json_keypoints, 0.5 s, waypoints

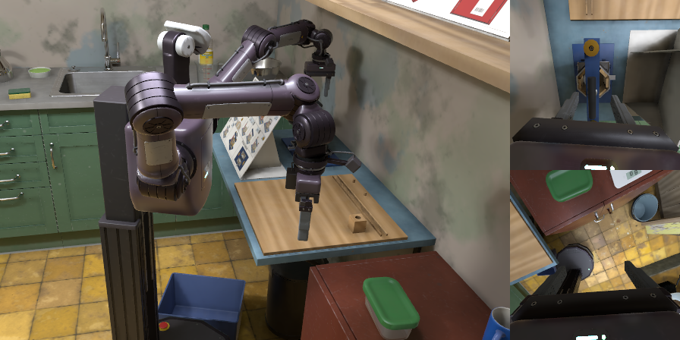R 405 -310 285, 0 0 -100, 0 -100 0, 110. L 445 632 267, 0 0 -100, -97 -25 0, 60. Base. Camera 365 -1183 842, -7 89 -46, 99 10 5
{"right": {"points": [404.8, -310.0, 405.5, 404.7, -245.2, 285.4, 404.7, -375.2, 285.6]}, "left": {"points": [445.0, 632.7, 387.3, 406.8, 622.3, 267.3, 484.0, 642.1, 267.4]}, "base": [0.0, 0.0, 0.000]}

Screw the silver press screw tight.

{"right": {"points": [405.6, -312.9, 404.3, 405.4, -247.7, 284.4, 405.4, -377.7, 284.2]}, "left": {"points": [433.1, 517.7, 402.3, 394.6, 507.6, 282.3, 471.9, 527.5, 282.3]}, "base": [-0.1, 0.0, 0.000]}
